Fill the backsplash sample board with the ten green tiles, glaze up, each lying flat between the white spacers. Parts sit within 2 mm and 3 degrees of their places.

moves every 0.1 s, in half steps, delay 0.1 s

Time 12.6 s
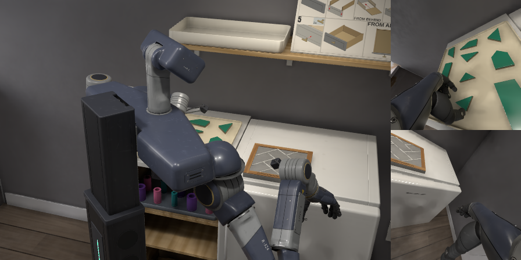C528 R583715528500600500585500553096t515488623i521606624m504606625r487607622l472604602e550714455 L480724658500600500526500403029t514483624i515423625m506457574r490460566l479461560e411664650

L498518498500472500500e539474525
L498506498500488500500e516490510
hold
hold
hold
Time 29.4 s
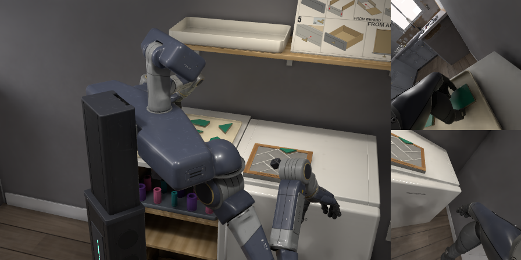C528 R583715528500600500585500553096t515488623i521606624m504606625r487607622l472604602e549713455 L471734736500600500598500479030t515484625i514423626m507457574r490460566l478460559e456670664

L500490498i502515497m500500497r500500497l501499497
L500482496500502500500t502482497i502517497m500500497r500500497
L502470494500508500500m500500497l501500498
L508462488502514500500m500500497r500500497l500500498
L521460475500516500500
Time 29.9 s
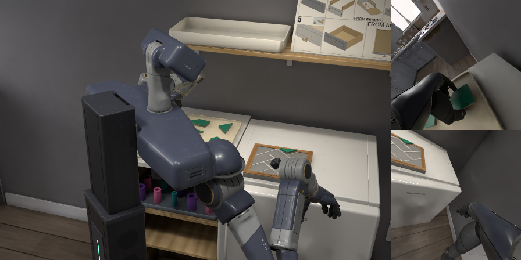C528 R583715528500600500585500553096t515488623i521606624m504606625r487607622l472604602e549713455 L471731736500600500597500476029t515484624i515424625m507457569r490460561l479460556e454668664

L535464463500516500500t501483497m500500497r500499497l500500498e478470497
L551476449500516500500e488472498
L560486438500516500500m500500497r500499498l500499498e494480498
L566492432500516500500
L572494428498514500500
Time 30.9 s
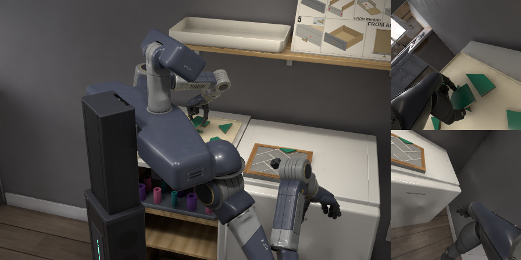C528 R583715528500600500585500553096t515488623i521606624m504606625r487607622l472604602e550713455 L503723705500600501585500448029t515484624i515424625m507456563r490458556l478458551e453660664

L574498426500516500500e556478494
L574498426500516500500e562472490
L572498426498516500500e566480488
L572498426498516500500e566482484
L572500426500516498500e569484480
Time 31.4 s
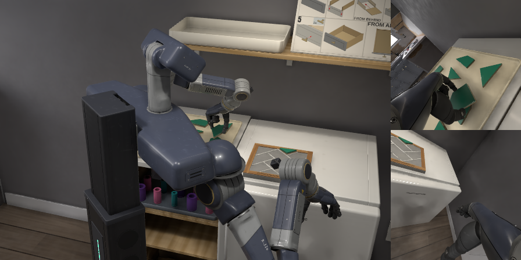C528 R583715528500600500585500553096t515488623i521606624m504606625r487607622l472604602e549714455 L523723684500600500576501435029t515484624i515424625m507455562r490457556l478458550e469654662

L574498428500516498500e569492478
L572498426500516500500e569504476
L572498426500516500500e571510472
L572498428498516500500e569512468
L570500430498516500500e567510464
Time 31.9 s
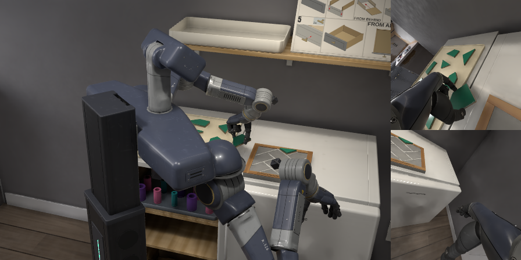C528 R583715528500600500585500553096t515488623i521606624m504606625r487607622l472604602e549714455 L544723663500600501565501424029t515484624i515424625m507455562r490457556l478458550e488652655

L564502434500516498500e563510462
L554504444500516498500e551512467
L543506457500516500500e537512473
L527510471500516498500e522506483
L514512484500516498500
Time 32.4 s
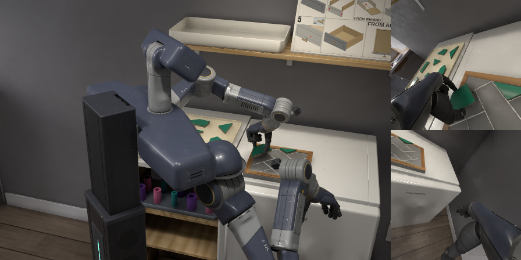C528 R583715527500600500585500553096t515488623i521606624m504606625r487607622l472604602e549713455 L561724647499600500553500415029t515484624i515424625m507455562r490457556l478458550e504655646

L504506494500510500500
hold
hold
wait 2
L496498500
L494500502
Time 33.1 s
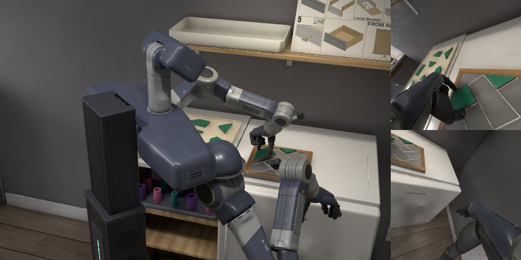C528 R583715527500600500585500553096t515488623i521606624m504606625r487607622l472604602e549714455 L563726645500600500546500411029t515484624i515424625m507455562r490457556l478458550e505656645

hold
hold
hold
L496502500
L494506500500498500500
L494508500
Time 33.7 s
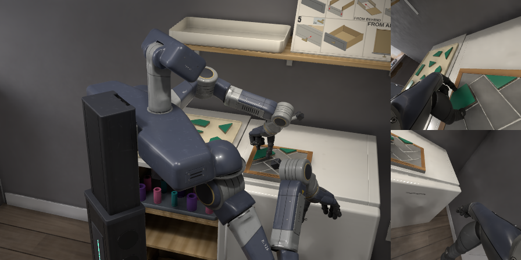C528 R583715527500600500585500553096t515488623i521606624m504606625r487607622l472604602e549714455 L563727645500600500546500411029t515484624i515424625m507455562r490457556l478458550e504656645

L496510500
L496510500t502483497i501517497
L498510500
L498506500
hold
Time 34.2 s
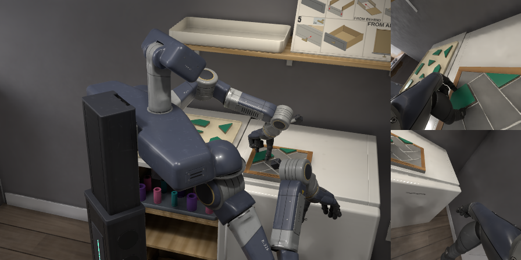C528 R583715527500600500585500553096t515488623i521606624m504606625r487607622l472604602e549714455 L562730645500600500547500412029t516484624i515424625m507455562r490457556l478458550e504658645

hold
Lt501491499i501509499
Lt499500500i500501500
Lt500502500i500499500
Lt500503500i500498500
Lt500503500i500497500
Lt500503500i500497500
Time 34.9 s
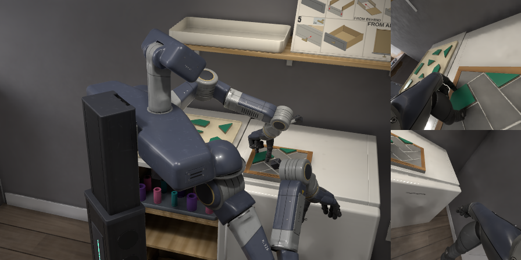C528 R583715527500600500585500553096t515488623i521606624m504606625r487607622l472604602e549714455 L562730645500600500547500412033t515486624i514422626m507455562r490457556l478458550e504658645

Li500496500
hold
L498494502i500496500
L496486502
L504476500500504498500t500491500i501510500m500501512r501503510l501503509
L518468499500508500500t500488500
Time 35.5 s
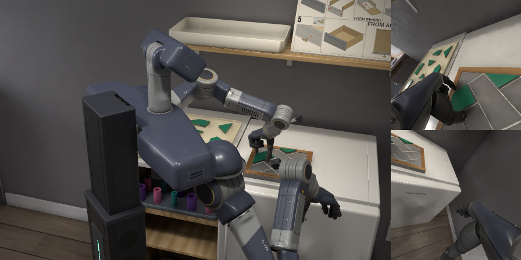C528 R583715527500600500585500553096t515488623i521606624m504606625r487607622l472604602e549714455 L562729645500600500547500412038t515489624i514417626m507455562r490457556l478458550e504657645

L540470501500512500500t500488500i501512500r500502508
L566480502500518500500t500490500i500513500e539496463
L584492504500520500500t500490500i500506500e551506449
L588498503500520498500t500497500i500507500e552518444
L578504504500520498500t500496500e546524447
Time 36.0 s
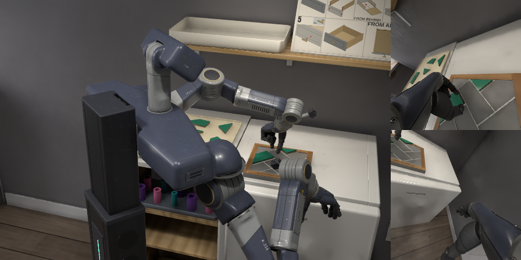C528 R583715527500600500585500553096t515488623i521606624m504606625r487607622l472604602e549714455 L577723646499600500535500406012t515473625i515435626m507456574r490460566l479461559e512656638

L564506504502520498500t500498499i500505499e539520451
L544510503502520498500t500491498i501509497m500500498r500500499l500500499
L526512503502520498500t500498500i500500499m499500500r500500501l500500501
L512510502500514498500i500497501r500500501
Lm500500501l500500501
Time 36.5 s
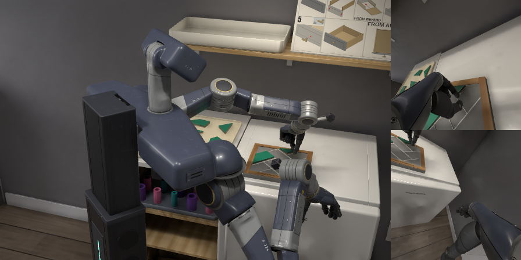C528 R583715527500600500585500553096t515488623i521606624m504606625r487607622l472604602e549714455 L593725646500600500517500401001t515465624i516443624m506456573r490460565l478461559e520660627

hold
L496500500
hold
L496506502
L496516502
L496518502
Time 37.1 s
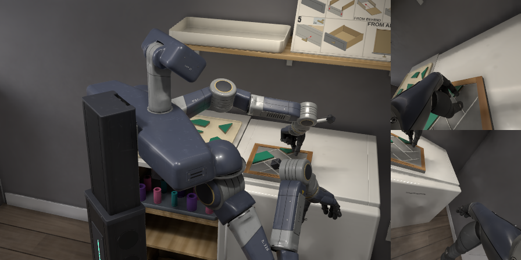C528 R583715527500600500585500553096t515488623i521606624m504606625r487607622l472604602e549714455 L593726646500600500514500401006t515468625i516439626m506456574r490460566l478461560e520661628

L498512502
L496506502
L494502504
L492500506
L492500508
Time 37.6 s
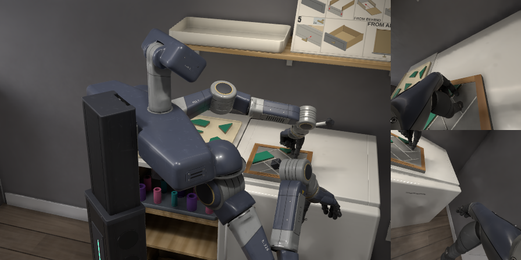C528 R583715527500600500585500553096t515488623i521606624m504606625r487607622l472604602e549714455 L593730647500600500514500401006t515468625i516439626m506456574r490460566l478461560e519663628

L494498506
hold
hold
L500494496
L500484492
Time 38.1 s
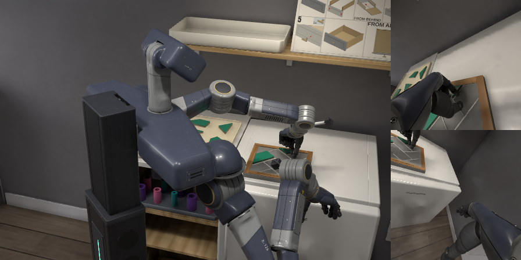C528 R583715527500600500585500553096t515488623i521606624m504606625r487607622l472604602e549714455 L593729648500600500514500401006t515468625i516439626m506456574r490460566l478461560e519663629

L500472492
L500474496
L500486498
hold
hold
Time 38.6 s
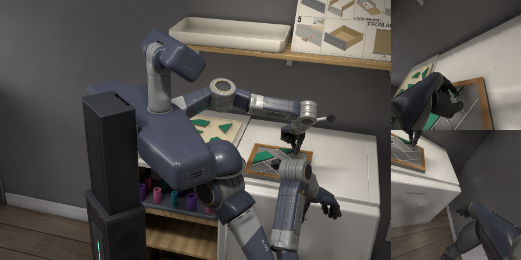C528 R583715527500600500585500553096t515488623i521606624m504606625r487607622l472604602e549714455 L593725646500600500514500401006t515468625i516439626m506456574r490460566l478461560e519661628

hold
L490492502t500508500i499492500
L480486507t500516500i499484500
L464486515t499523500i499477500
L449488523t500525500i500476500e461476547
L431490532e448472558
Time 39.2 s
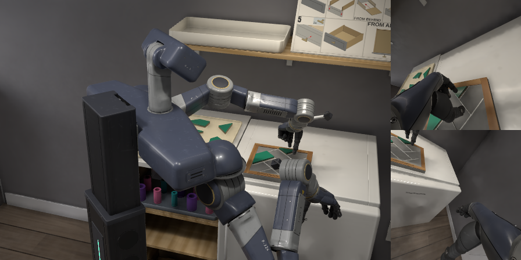C528 R583715527500600500585500553096t515488623i521606624m504606625r487607622l472604602e549714455 L590723648500600500514500401028t515482625i515423626m506456574r490460566l478461560e516659633

L417494538e436474562
L409498541500498500500e428478560
L405498543e424478554
L405498543e419478548
L403500543e419480540
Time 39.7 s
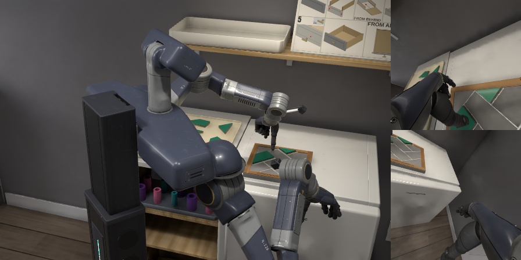C528 R583715527500600500585500553096t515488623i521606624m504606625r487607622l472604602e549714455 L567722659501600500515500401053t515500625i515407626m506456574r490460566l478461560e497651650

L405498543e415482534
L405500543e413498533
L405500543e403526535
L405500543500498502500e399538531
L407504541e403540521
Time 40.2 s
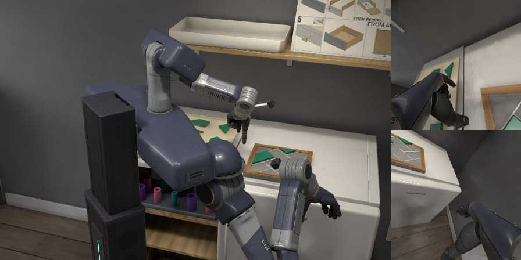C528 R583715527500600500585500553096t515488623i521606624m504606625r487607622l472604602e549714455 L541722671501600500515500401053t515500625i515407626m506456574r490460566l478461560e471649660

L415510536e408530511
L431518530e432516502
L451524521500498500500e454510499
L470526513e478508499
L488522504e496508500
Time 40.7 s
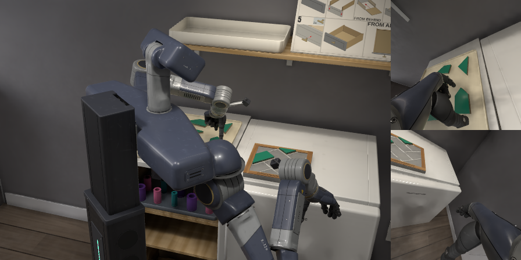C528 R583715528500600500585500553096t515488623i521606624m504606625r487607622l472604602e549714455 L521726680500600500517500401053t515500625i515407626m506456574r490460566l478461560e449656663

L496512500e500508502
hold
hold
hold
hold
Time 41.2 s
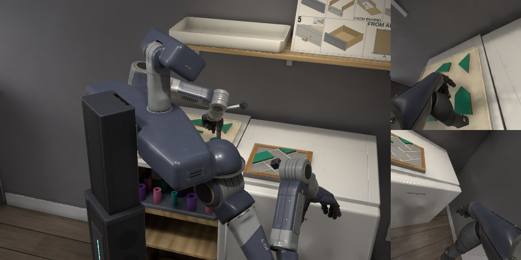C528 R583715528500600500585500553096t515488623i521606624m504606625r487607622l472604602e549714455 L519729681500600500517500401053t515500625i515407626m506456574r490460566l478461560e448657663

hold
hold
L500498498
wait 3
L498508498
L498518496500498500500
L498520496
L498520498
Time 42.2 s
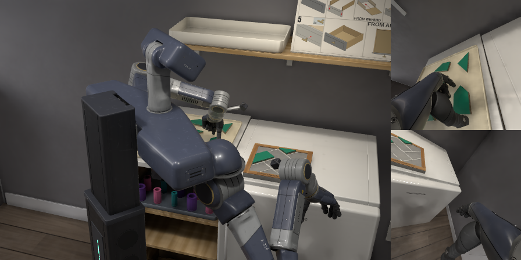C528 R583715528500600500585500553096t515488623i521606624m504606625r487607622l472604602e549714455 L519731681500600500517500402053t515500625i515407626m506456574r490460566l478461560e449659664

L498514500
L498506500
L498502498
hold
hold
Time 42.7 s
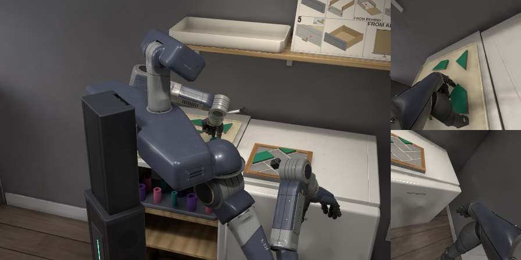C528 R583715528500600500585500553096t515488623i521606624m504606625r487607622l472604602e549714455 L519734681500600500518500402053t515500625i515407626m506456574r490460566l478461560e449661664

Lt500497500i500502500
Lt500489500i500510500
Li500510500
Lt500490500i500510500
Lt500498500i500502500r500500499l501500499
Lt500492500i501507500m500500497r500500497l501500497
Lt500487500i501513500
L500490498m500500497r500500497l501500497
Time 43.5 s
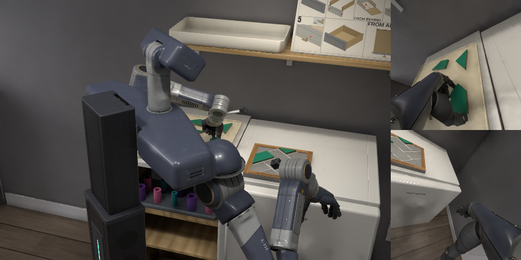C528 R583715528500600500585500553096t515488623i521606624m504606625r487607622l472604602e549714455 L519734681500600500518500402045t515494625i515413626m506456574r490460565l479461559e449661664

L500482498500502500500t501485499i501515499m500500497r500500497l501500497
L504472496500510500500i501514499m500500497r500500497
L512462494500518500500m500500497r500500497l500500498e494474496
L528460487500522500500m500500497r500499497l500500498e506476498
L547464479500524500500e526482499
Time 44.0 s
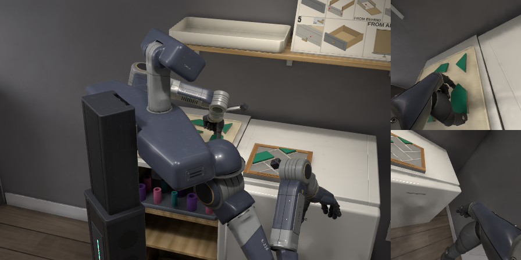C528 R583715528500600500585500553096t515488623i521606624m504606625r487607622l472604602e549714455 L521729680500600500511500401043t515493624i515414625m506456568r490460560l479461555e448657663

L567476470500524500500m500500497r500499498l500499498e550488501
L581486466500522500500
L589492461502522498500m500500497r500499498
L593498459502522498500
L595498459500522500500m500499498l500499499e582508490
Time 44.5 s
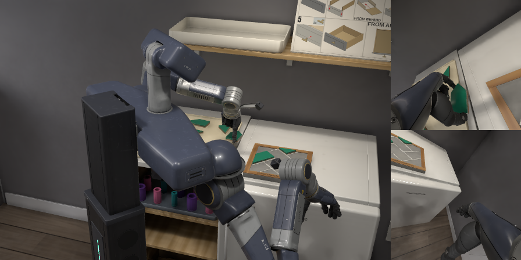C528 R583715528500600500585500553096t515488623i521606624m504606625r487607622l472604602e550714455 L540723672500600500488500401043t515493624i515414625m506456564r490459557l479460552e462656663

L595498459500522500500r499499499e582504484
L595498459500522498500e579510480
L595498457500522498500e577514476
L595498459500522498500e577510470
L595498459500522498500e573510466
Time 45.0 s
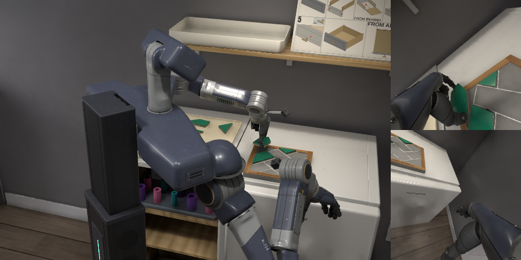C528 R583715528500600500585500553096t515488623i521606624m504606625r487607622l472604602e549714455 L567723661500600500468500405044t515493624i515414625m506455562r490458556l478459551e484658658

L591498459500524498500
L585500462502524498500
L573504470502522498500
L557506476500522500500
L536510485500522498500
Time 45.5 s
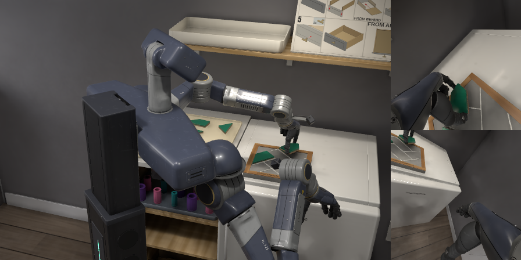C528 R583715527500600500585500553096t515488623i521606624m504606625r487607622l472604602e549714455 L592724650500600500448500415044t515493624i515414625m506455562r490458556l478459551e502662648

L518510491500520498500e506506496
L504506498500512498500
L500500500
hold
hold
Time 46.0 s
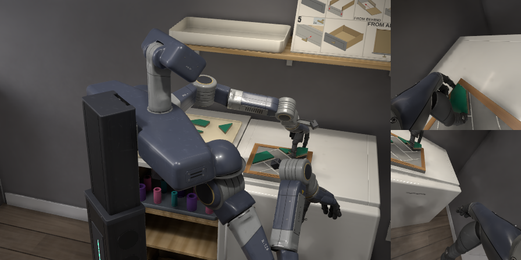C528 R583715527500600500585500553096t515488623i521606624m504606625r487607622l472604602e549714455 L598726648500600500436500423044t515493624i515414625m506455562r490458556l478459551e504664646

hold
hold
L494498500
hold
L496498502
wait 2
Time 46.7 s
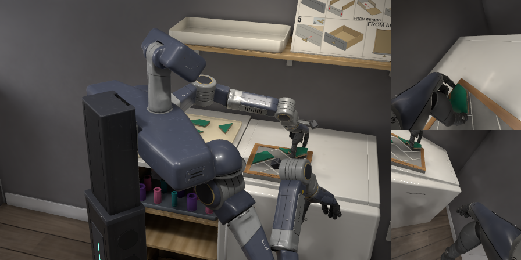C528 R583715527500600500585500553096t515488623i521606624m504606625r487607622l472604602e549714455 L598726648500600500436500423044t515493624i515414625m506455562r490458556l478459551e504664647

hold
L496508500
L494516500
L494516500
L496512500
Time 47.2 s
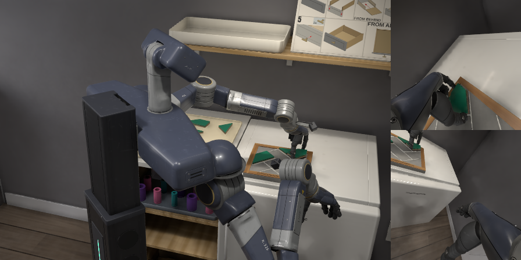C528 R583715527500600500585500553096t515488623i521606624m504606625r487607622l472604602e549714455 L597729648500600500436500423044t515493624i515414625m506455562r490458556l478459551e504665647

hold
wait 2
L498500500t500493500i500507500
Lt500501500i500501500
Lt500501500i500498500
Lt500502500i500497500
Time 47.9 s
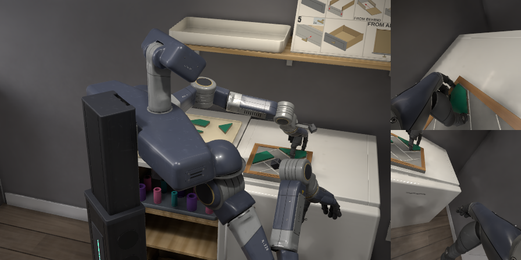C528 R583715527500600500585500553096t515488623i521606624m504606625r487607622l472604602e549714455 L597730648500600500436500423046t515495624i515413625m506455562r490458556l478459551e503666647

Lt500502500i500497500
Lt500502500
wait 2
L498494500i500499500
L498484500
L490472506500504500500t500492500i500508500m500502512r500502510l501502508
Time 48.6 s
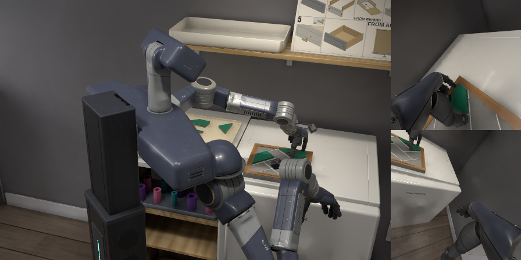C528 R583715527500600500585500553096t515488623i521606624m504606625r487607622l472604602e549714455 L597730648500600500436500423050t515497624i515410625m506455562r490458556l478459551e504666647

L479462519500514500500t500498500i500503500
L461464535500520500500t500493500i500507500m500501508r500501506l501501505e447480536
L440478556500522500500t500496500i500505500m500499503r500500502l500500502e429484544
L428488570500522500500e411496547
L422494574500522500500t500497500e407502541
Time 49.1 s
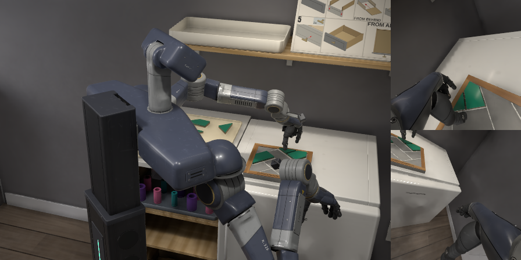C528 R583715527500600500585500553096t515488623i521606624m504606625r487607622l472604602e549714455 L589722656500600500427500432038t515490624i515417625m506457574r490460565l479461559e492662654

L422498572500524500500t500496500i500505500m500500499e405510535
Re500498500 L422500574500524500500t500499500i500501500m499500500e409514527
L420500574500522500500t500497500i500504500e416518518
L420500574500522500500t500500499i500498500e418520510
L422498574500524500500t500500499e428522506
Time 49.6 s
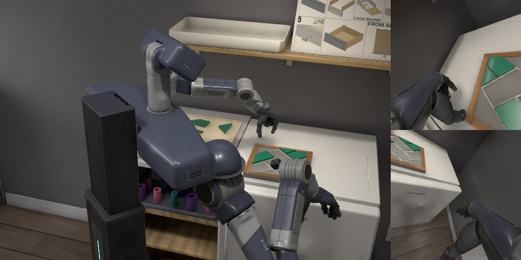C528 R583715528500600500585500553096t515488623i521606624m504606625r487607622l472604602e549713455 L568722677500600500414500450033t515486624i515422625m506456574r490460566l479461559e466664663

L422500574500524502500t500501500m501500500e438526502
L422498574500524500500e450528499
L422500574500524500500e454528495
L422500572500522500500
L424504568500522502500
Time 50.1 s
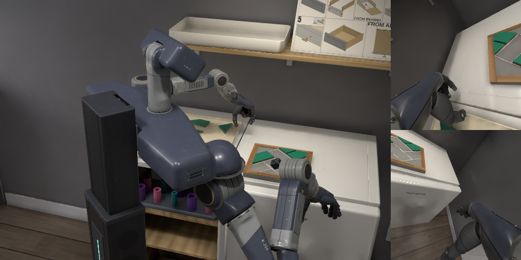C528 R583715528500600500585500553096t515488623i521606624m504606625r487607622l472604602e549713455 L547722698500600500405500470034t515487624i515420625m506456574r490460566l479461559e449671664

L434514560500524502500
L449522547502524500500
L467526531502524500500
L482526515502524500500
L494518504500518500500
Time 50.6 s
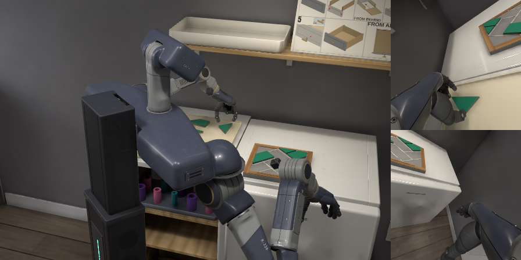C528 R583715528500600500585500553096t515488623i521606624m504606625r487607622l472604602e549713455 L531726713500600500400500492034t515487624i515420625m507456574r490460566l479461559e447679663

L498506500
hold
hold
hold
hold
L502498498
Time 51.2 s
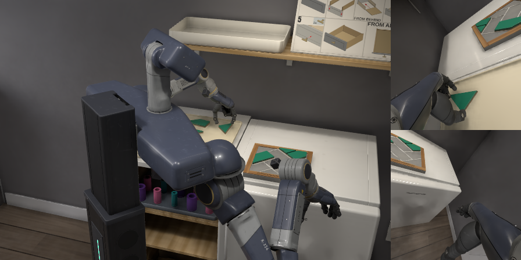C528 R583715528500600500585500553096t515488623i521606624m504606625r487607622l472604602e549713455 L530729714500600500400500500034t515487624i515420625m507456574r490460566l479461559e450680663

hold
hold
hold
L498506496502502502500
L498516494
L498520494500500500500e500504500
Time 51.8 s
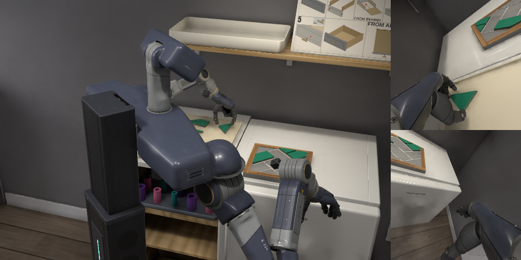C528 R583715528500600500585500553096t515488623i521606624m504606625r487607622l472604602e549713455 L531730714500600500400500501034t515487624i515420625m507456574r490460566l479461559e450680663

L498520498
L498512500
L500506498
hold
hold
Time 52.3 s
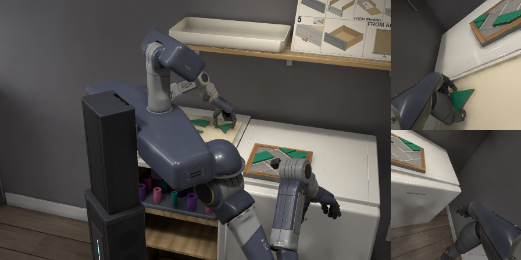C528 R583715528500600500585500553096t515488623i521606624m504606625r487607622l472604602e549713455 L531734714500600500400500500034t515487624i515420625m507456574r490460566l479461559e450682663

Lt500495500i500504500
Lt500488500i500512500
Lt500488500i500512500
Lt500493500i500513500
Lt500498499i501504499
L498500498t501493498i502508497m500500497r500499498l500500498
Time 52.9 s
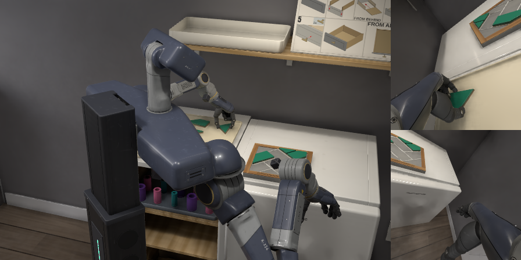C528 R583715528500600500585500553096t515488623i521606624m504606625r487607622l472604602e549713455 L531734713500600500400500500024t515480625i514427626m507456574r490460566l479461559e450682663

Lt501488497i502510497r500500497l501500497
L498492498m500500497
L500480496500502500500t501488498i501511498m500500497r500500497l501499497
L504468492500512500500m500500497r500500497
L508460486500520500500m500500497l500500498
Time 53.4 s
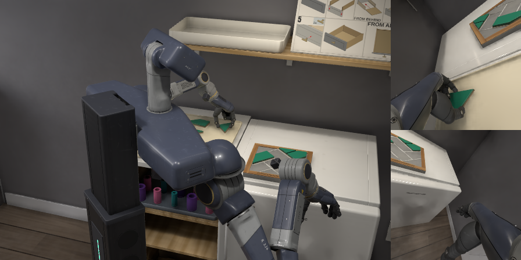C528 R583715528500600500585500553096t515488623i521606624m504606625r487607622l472604602e549713455 L531733713500600500400500501023t515480624i516427625m507456570r490460562l479461556e450681663

L519460469500522500500m500500497r500499497l500500498
L531466451500522500500
L542476435500522500500m500500497r500499497l500499498e512488502
L550486423500522500500e514492502
L554494412500522500500e516502500
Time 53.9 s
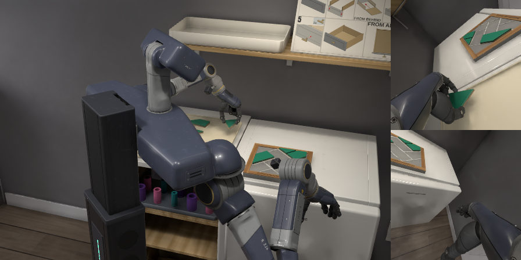C528 R583715528500600500585500553096t515488623i521606624m504606625r487607622l472604602e549713455 L537724703500600500402500521023t515480624i516427625m507456566r490459558l479460553e453677664

L557498408500522500500m500499498r500499499l500499499e524504499
L559498408500522500500e534504499
L559498410500522498500e540506499
L558500412500522498500r500499499e542504497
L554502414498522500500e548502495
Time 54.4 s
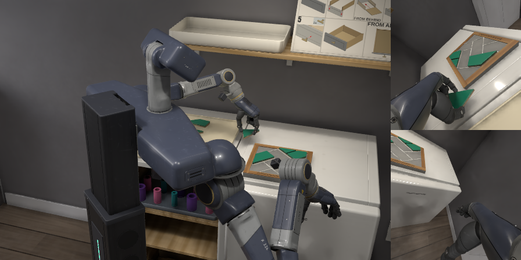C528 R583715528500600500585500553096t515488623i521606624m504606625r487607622l472604602e549713455 L554723679500600501409500542024t515480624i516427625m507455563r490458557l478458551e460678663

L544504427498522500500e546506493
L534506443500524500500e546504493
L523510463500524500500
L511510480500520498500
L504506490500512498500
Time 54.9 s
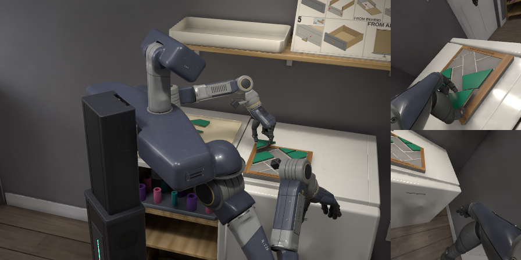C528 R583715527500600500585500553096t515488623i521606624m504606625r487607622l472604602e550714455 L565725661499600500421499561024t515480624i516427625m507455563r490457556l478458551e472679662

hold
hold
hold
L498508500
L496516500500498500500
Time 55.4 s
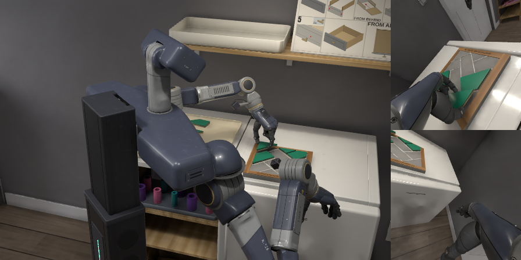C528 R583715528500600500585500553096t515488623i521606624m504606625r487607622l472604602e550714455 L566726660500600500424500565024t515480624i516427625m507455563r490457556l478458551e474680661

L496518498
L498514500
hold
L498500498
hold
